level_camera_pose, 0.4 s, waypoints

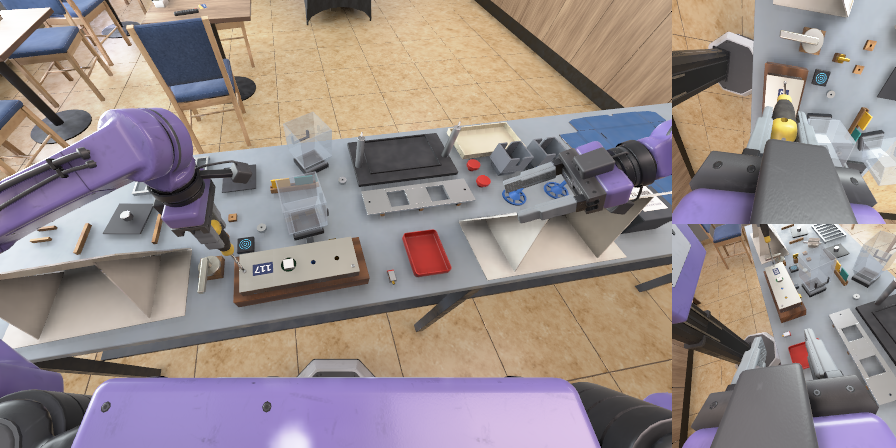R 315 359 280, -82 57 0, 0 0 100, 56. L -224 422 249, 0 100 -1, -15 1 99, 32. Base. Head 0 57. Camera 681, 0 84 54, 100 0 0
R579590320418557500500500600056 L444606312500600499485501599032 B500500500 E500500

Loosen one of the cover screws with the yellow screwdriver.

R579590320418558500500500600056 L444605312500600499520501598022 B500500501 E501496
